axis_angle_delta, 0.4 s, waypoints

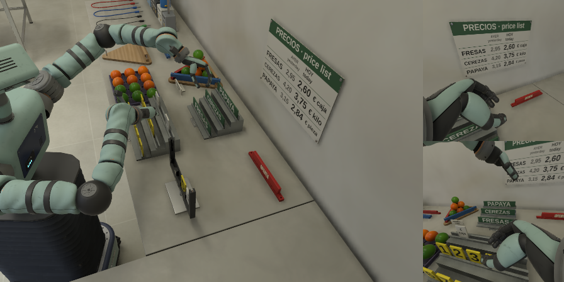R 463 195 164, -27 70 -67, 96 27 -9, 24, tips 13 21 104, 18 58 105, 4 58 105. L 679 236 274, 23 -60 -77, -93 -35 0, 24, tips 13 -21 104, 18 -58 106, 3 -57 105. Base. Camera 673 -721 922, 4 71 -70, 100 -1 5

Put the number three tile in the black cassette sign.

right position: 0.7 3.7 -3.3; rotation: -0.46 -0.72 0.53 9.6; thumb: 0.0 0.1 0.0; index: 0.0 0.0 0.0; middle: 0.0 -0.1 -0.1
left position: 0.0 0.0 0.0; gripper: 2.4; thumb: 0.0 0.1 0.0; index: 0.0 -0.1 0.0; middle: 0.0 0.0 0.0
base: 0.0 0.0 0.0
